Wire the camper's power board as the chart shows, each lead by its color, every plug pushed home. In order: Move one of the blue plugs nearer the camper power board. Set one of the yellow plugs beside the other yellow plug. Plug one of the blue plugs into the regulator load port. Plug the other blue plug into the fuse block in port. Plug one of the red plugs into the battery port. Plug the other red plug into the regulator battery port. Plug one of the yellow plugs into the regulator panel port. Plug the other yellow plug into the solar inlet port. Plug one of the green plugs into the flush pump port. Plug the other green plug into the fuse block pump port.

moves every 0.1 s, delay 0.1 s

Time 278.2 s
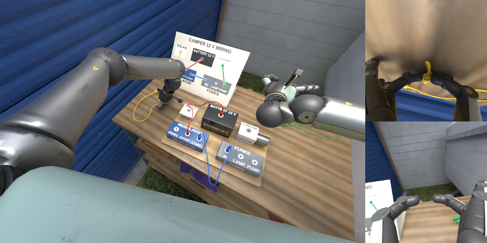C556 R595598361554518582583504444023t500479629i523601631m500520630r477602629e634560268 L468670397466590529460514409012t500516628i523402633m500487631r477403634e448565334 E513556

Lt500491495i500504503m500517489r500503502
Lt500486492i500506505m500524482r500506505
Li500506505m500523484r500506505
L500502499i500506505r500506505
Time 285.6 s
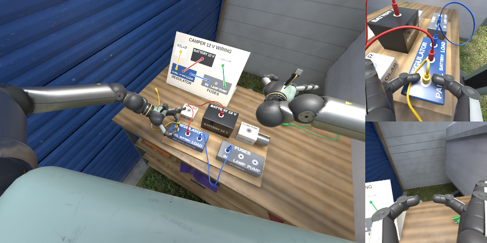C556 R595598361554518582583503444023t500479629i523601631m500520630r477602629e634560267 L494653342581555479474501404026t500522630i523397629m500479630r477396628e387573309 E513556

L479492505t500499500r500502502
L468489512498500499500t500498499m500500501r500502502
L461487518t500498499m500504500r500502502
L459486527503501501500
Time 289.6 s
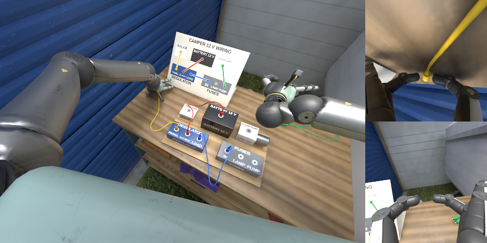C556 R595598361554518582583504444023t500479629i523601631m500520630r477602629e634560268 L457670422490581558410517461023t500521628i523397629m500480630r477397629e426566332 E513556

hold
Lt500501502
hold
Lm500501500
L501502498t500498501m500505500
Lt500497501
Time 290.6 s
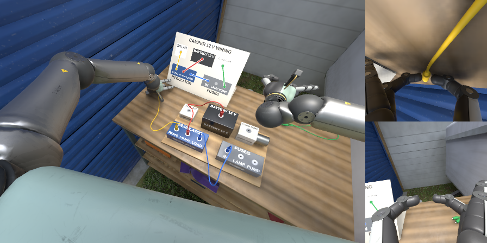C556 R595598361554518582583504444023t500479629i523601631m500520630r477602629e634560268 L457670422491581558409517461014t500518628i523397629m500486630r477397629e425566332 E513556

Lt500497501m500500501
Lt500499500m500504498
Lt500494497i500503503m500513492r500503503
L500502499t500490493i500506505m500521485r500506505
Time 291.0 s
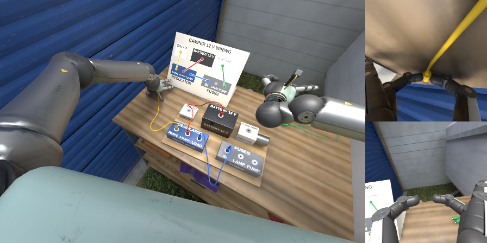C556 R595598361554518582583504444023t500479629i523601631m500520630r477602629e634560268 L457670422491581558409518461010t500516628i523397629m500488631r477397629e425566332 E513556

Lt500488493i500508506m500522485r500507506
Lt500487492i500507505m500523484r500506505
Li500506505r500506505
Li500507504r500507505
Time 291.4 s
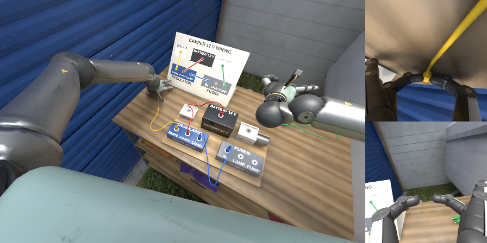C556 R595598361554518582583504444023t500479629i523601631m500520630r477602629e634560268 L457670422491581558409518461009t500515628i523406636m500489630r477404635e425566332 E513556

Li500507504r500506504
Li500507504
Li500493496r500494495
Li500487490r500490493
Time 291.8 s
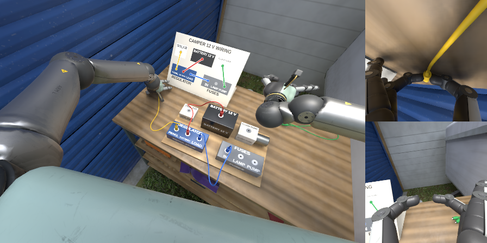C556 R595598361554518582583504444023t500479629i523601631m500520630r477602629e634560268 L457670422491581558410518461009t500515628i523410639m500489630r477410639e425566332 E513556

Li500487490r500490492
Lr500490492
hold
Li500495495
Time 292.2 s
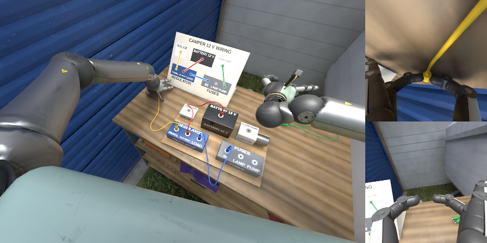C556 R595598361554518582583504444023t500479629i523601631m500520630r477602629e634560268 L457670422491581558410518461009t500515628i523400632m500489630r477399630e425566332 E513556

Li500496497
hold
hold
hold
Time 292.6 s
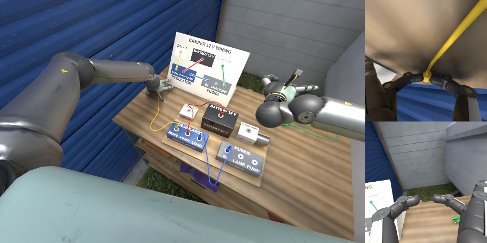C556 R595598361554518582583504444023t500479629i523601631m500520630r477602629e634560268 L457670422491581558410518461009t500515628i523397629m500489630r477396628e425566332 E513556

L500493498
L500483497
L501467496499499497500
L502456491497497492500
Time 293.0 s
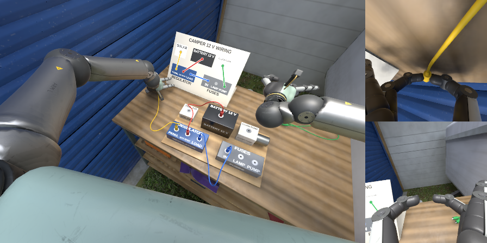C556 R595598361554518582583503444023t500479629i523601631m500520630r477602629e634560267 L458663421492581557410519461009t500515628i523396628m500489631r477396628e421562331 E513556

L505450485494496485500e470473493
L506452479491495480500e468475490
L508455477490493479500
L510458476489492478500
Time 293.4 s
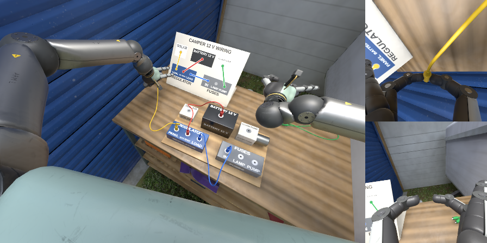C556 R595598361554518582583504444023t500479629i523601631m500520630r477602629e634560268 L461643413510587549421537451009t500515628i523396628m500489631r477396628e407551327 E513556

L515462474487492478500
L519467472486491478500
L523475470485489478500
L527481468484488478500e488503493
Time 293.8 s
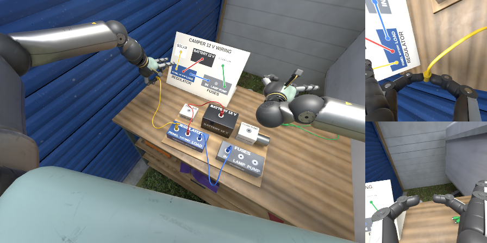C556 R595598361554518582583504444023t500479629i523601631m500520630r477602629e634560268 L470629401534587535444548433009t500515628i523396628m500489631r477396628e397549321 E513556

L531486466482488478500e491506495
L534490465481487478500e492511496
L537494464479487479500
L540497463479487479500
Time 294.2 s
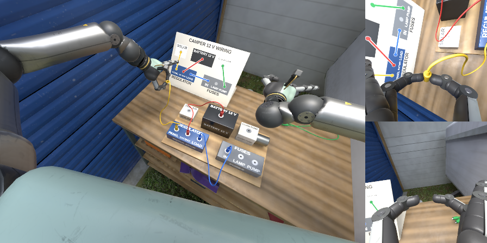C556 R595598361554518582583503444023t500479629i523601631m500520630r477602629e634559268 L483625389553582522470543414009t500515628i523396628m500489631r477396628e393551319 E513556

L539502466478489480500
L537508470479491482500
L533515478482493484500
L526520486486496487500e510523503
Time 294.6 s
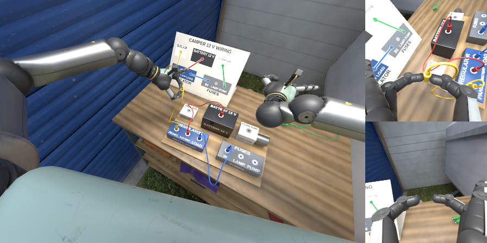C556 R595598361554518582583504444023t500479629i523601631m500520630r477602629e634560268 L500627375572569508494518402009t500515628i523396628m500489631r477396628e393561318 E513556

L520521492489498489500e512520504
L516519494492499491500
L511515496495499494500
L508510497497499496500
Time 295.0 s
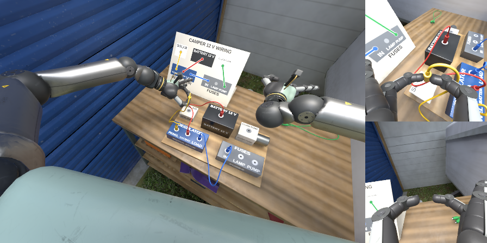C556 R595598361554518582583503444023t500479629i523601631m500520630r477602629e634560268 L509636372582558501499503400009t500515628i523396628m500489631r477396628e397570318 E513556

L505506498498499497500
L503503498498500498500
L501500499
hold
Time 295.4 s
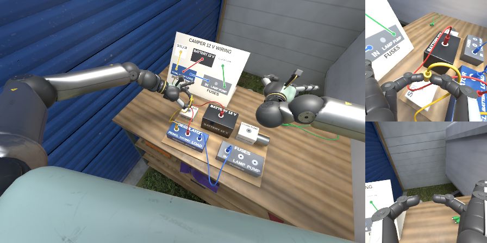C556 R595598361554518582583503444023t500479629i523601631m500520630r477602629e634560268 L511638371584554500500500400009t500515628i523396628m500489631r477396628e399574319 E513556

hold
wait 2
L490502501501500501500
L481505503
L480508503
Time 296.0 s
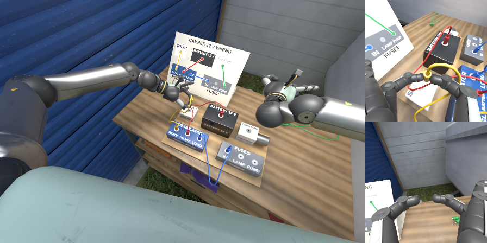C556 R595598361554518582583504444023t500479629i523601631m500520630r477602629e634560268 L508639372583555500500500400009t500515628i523396628m500489631r477396628e397573318 E513556

L484511500
L488514499
L492515499
L497515499
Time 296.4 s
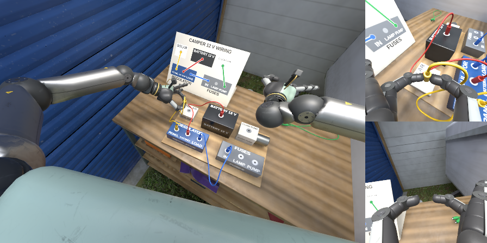C556 R595598361554518582583503444023t500479629i523601631m500520630r477602629e634560268 L502644373583555500500500400009t500515628i523396628m500489631r477396628e396575316 E513556

L500514499
L501510499
L501507499
L501503499
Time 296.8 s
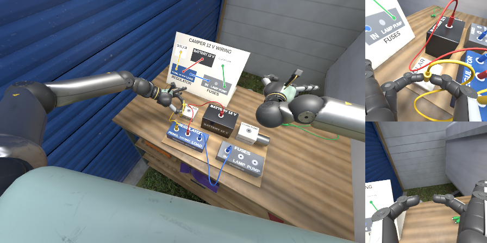C556 R595598361554518582583503444023t500479629i523601631m500520630r477602629e634560268 L502650373583555500499500400009t500515628i523396628m500489631r477396628e397578316 E513556

hold
hold
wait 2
L501499499
hold
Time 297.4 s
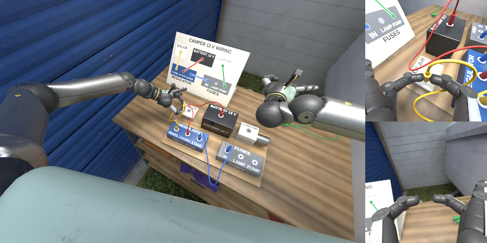C556 R595598361554518582583503444023t500479629i523601631m500520630r477602629e634560268 L502651373583555500500500400009t500515628i523396628m500489631r477396628e397578316 E513556

hold
hold
L505500498
L510500499e508500505
L512500499e510500506
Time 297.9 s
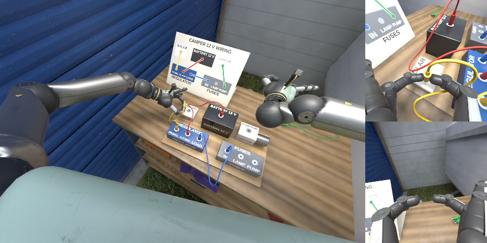C556 R595598361554518582583503444023t500479629i523601631m500520630r477602629e634560268 L504651372583555500500500400009t500515628i523396628m500489631r477396628e399578317 E513556

L511500499e509502505
L509501499e508504503
L507501499e507502503
L504501499
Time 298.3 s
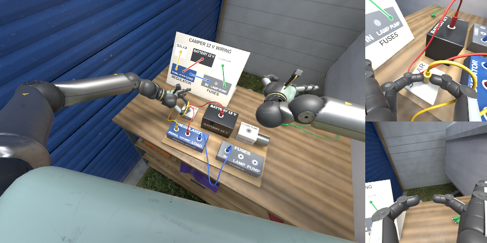C556 R595598361554518582583503444023t500479629i523601631m500520630r477602629e634560268 L508651373583555500500500400009t500515628i523396628m500489631r477396628e401579318 E513556

L501501499
L500502499
L500503499
L499504498
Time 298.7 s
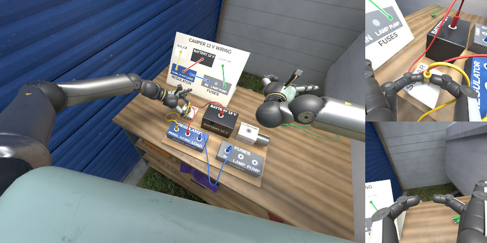C556 R595598361554518582583503444023t500479629i523601631m500520630r477602629e634560268 L509652373583555500500500400009t500515628i523396628m500489631r477396628e402579319 E513556

L499504498
hold
hold
hold
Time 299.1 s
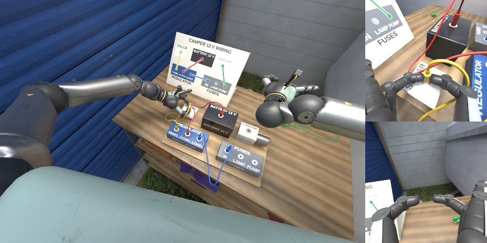C556 R595598361554518582583504444023t500479629i523601631m500520630r477602629e634560268 L509653373583555500500501400009t500515628i523396628m500489631r477396628e402580319 E513556

L499505498
L499508498
L498510498
L498512499
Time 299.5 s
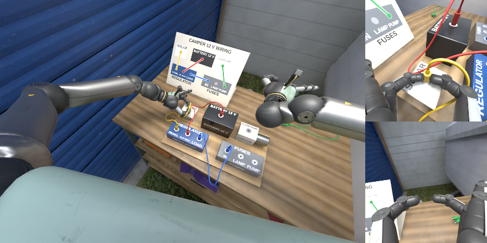C556 R595598361554518582583504444023t500479629i523601631m500520630r477602629e634560268 L509654373584555500499501400009t500515628i523396628m500489630r477396628e403581319 E513556

L498513499
L498513498
L498512498
hold
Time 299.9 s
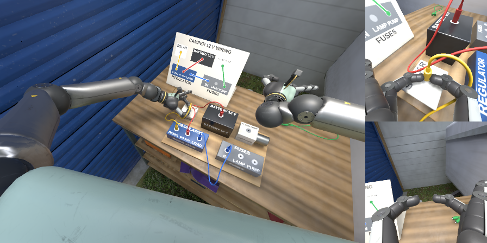C556 R595598361554518582583504444023t500479629i523601631m500520630r477602629e634560269 L509656374584555500499501400009t500516628i523396628m500489630r477396628e404581320 E513556

hold
hold
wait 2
L499502498t500501501i500501501m500495501r500501501
L499499498500500500500t500505502m500491501
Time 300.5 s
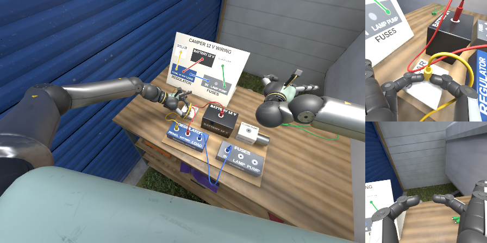C556 R595598361554518582583504444023t500479629i523601631m500520630r477602629e634560268 L509657373584555500499501400009t500516628i523396628m500489630r477396628e404582320 E513556

L499498498m500489501
L499497499t500506502
Lt500502500m500498500
L500497499m500502500
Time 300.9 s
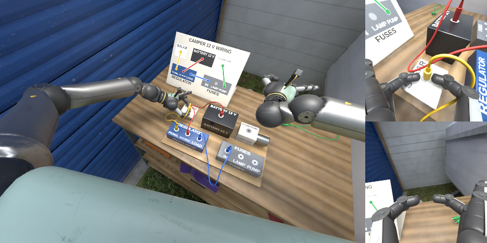C556 R595598361554518582583503444023t500479629i523601631m500520630r477602629e634560268 L509656373584555500499501400022t500520630i523397629m500480631r477397629e403581318 E513556

L500492499t500499499
L500488500
L500491499
L500496499
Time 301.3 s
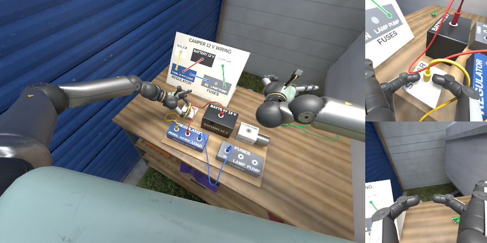C556 R595598361554518582583503444023t500479629i523601631m500520630r477602629e634560268 L509653373584555500500501400020t500520629i523397629m500482631r477397629e402580319 E513556

hold
hold
hold
Lt500498500m500504500
Lt500496500m500505500
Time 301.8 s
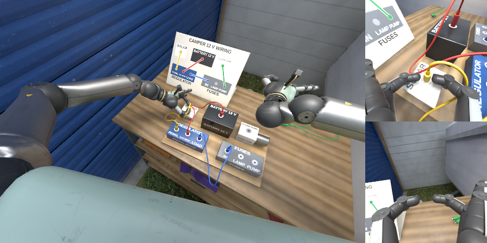C556 R595598361554518582583503444023t500479629i523601631m500520630r477602629e634560268 L509653373584555500499501400019t500520629i523397629m500482631r477397629e402580319 E513556

Lm500505500
Lt500496500m500505500
Lt500496500m500505500
Lt500501500m500505500
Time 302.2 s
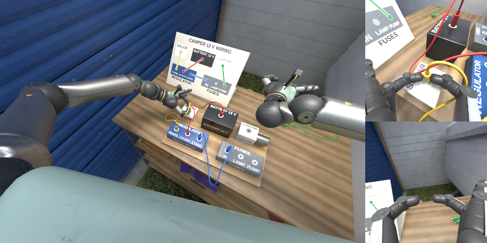C556 R595598361554518582583503444023t500479629i523601631m500520630r477602629e634560268 L509653373584555500499501400010t500516629i523397629m500488631r477397629e402580319 E513556

Lt500499499m500504498
Lt500493496i500505504m500512492r500503503
Lt500487492i500506505m500519486r500506505
Lt500486490i500506505m500521484r500508506
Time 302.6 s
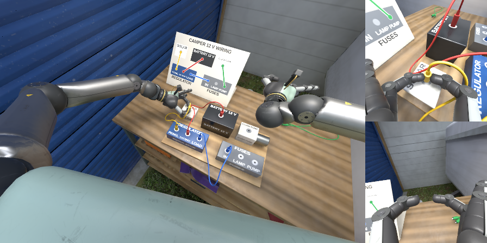C556 R595598361554518582583503444023t500479629i523601631m500520630r477602629e634560268 L509653373584555500499501400008t500516629i523401632m500490631r477399631e402580319 E513556

Lt500484490i500506505m500523484r500507505
Lt500486492i500506505m500521486r500506505
Lt500489494i500507505m500516490r500507504
Lt500492496i500507504m500512493r500507504
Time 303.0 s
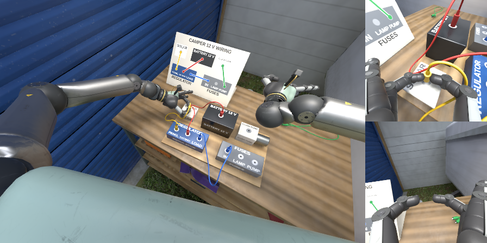C556 R595598361554518582583503444023t500479629i523601631m500520630r477602629e634560268 L509653373584555500499501400008t500516629i523406636m500490631r477406636e402580319 E513556

Li500507504r500507504
Li500489491r500487490
Lr500487490
Li500487490r500487490
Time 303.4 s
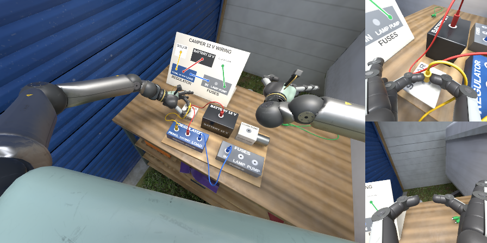C556 R595598361554518582583503444023t500479629i523601631m500520630r477602629e634560268 L509653373584555500499501400008t500516629i523408637m500490631r477407637e402580319 E513556

Li500492494r500493494
Lr500497497
Lr500498498
hold
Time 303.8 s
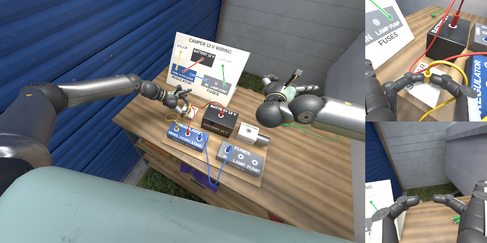C556 R595598361554518582583503444023t500479629i523601631m500520630r477602629e634560268 L509653373584555500499501400008t500516629i523396628m500490631r477398629e402580319 E513556

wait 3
L499501499
L499503499
L498505499
L498508499
L498510499
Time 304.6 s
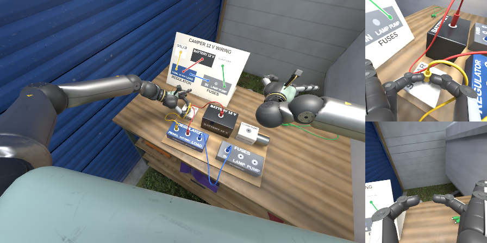C556 R595598361554518582583504444023t500479629i523601631m500520630r477602629e634560268 L508654373584554500499501400008t500516629i523396628m500490631r477398629e402581319 E513556

L498511499
L499510499
L499509498
hold
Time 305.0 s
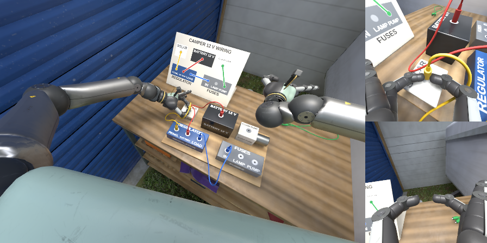C556 R595598361554518582583504444023t500479629i523601631m500520630r477602629e634560268 L508656373584554500499501400008t500516629i523396628m500490631r477398629e403582319 E513556

hold
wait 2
L500501499t500494497i500499499m500509495r500499500
L500499499500500500500t500498499i500500499m500503498r500499500
Lt500501500i500501500m500499500r500501500
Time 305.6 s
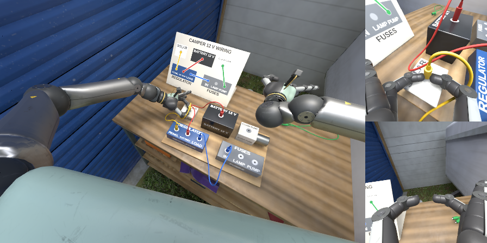C556 R595598361554518582583504444023t500479629i523601631m500520630r477602629e634560268 L508656373584555500499501400008t500516629i523396628m500490631r477397628e403582319 E513556

L500498498r500501500
L500496498t500502500i500498498
L501494499m500498500r500500499
L503491499t500504500m500496500
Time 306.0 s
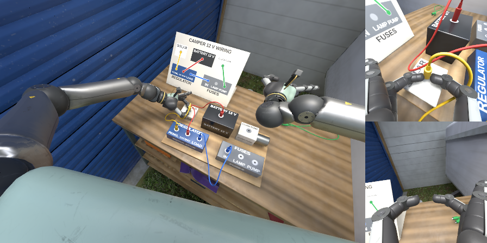C556 R595598361554518582583503444023t500479629i523601631m500520630r477602629e634560268 L508656373584554500499501400011t500517629i523400632m500489631r477398629e402581318 E513556

L504488499t500505500i500497497m500492500r500499499
L504486500m500494500r500497498e501492504
L504487499t500502500r500497499
L502491499t500499500r500498499
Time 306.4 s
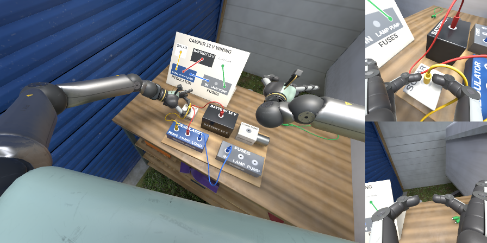C556 R595598361554518582583504444023t500479629i523601631m500520630r477602629e634560268 L510650373584554500499501400021t500521629i523400632m500482631r477399629e402578319 E513556

Lt500499500i500496496
L500499499
hold
Lt500498500i500497497m500502500
L500499499t500495500m500505500
L500498499
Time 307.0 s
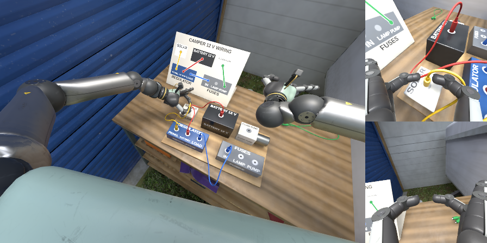C556 R595598361554518582583503444023t500479629i523601631m500520630r477602629e634560268 L510649373584554500499501400021t500520629i523400632m500482631r477398629e402578319 E513556

Lt500496500i500497497m500505500
Lt500496500m500505500
L500499499m500505500
Lt500496500m500505500
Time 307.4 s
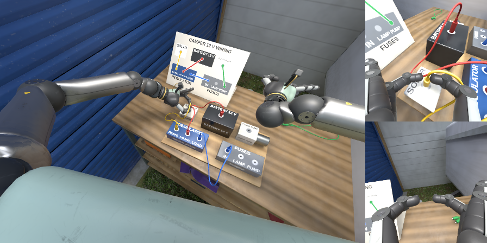C556 R595598361554518582583503444023t500479629i523601631m500520630r477602629e634560268 L510649373584554500499501400011t500516629i523401632m500487631r477398629e402578319 E513556

Lt500501500m500505500
Li500495496m500504500r500499499
Lt500502499
Lt500500499
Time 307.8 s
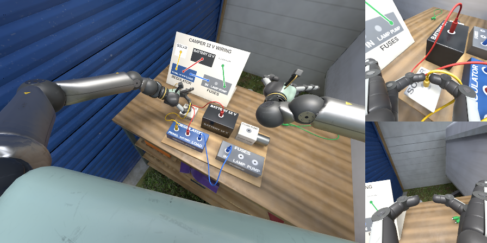C556 R595598361554518582583503444023t500479629i523601631m500520630r477602629e634560268 L510649373584554500499501400005t500515630i523400631m500493631r477397629e402578319 E513556

hold
hold
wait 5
Lt500496498i500502502m500506496r500501501
L499501499t500490495i500505504m500514491r500503503
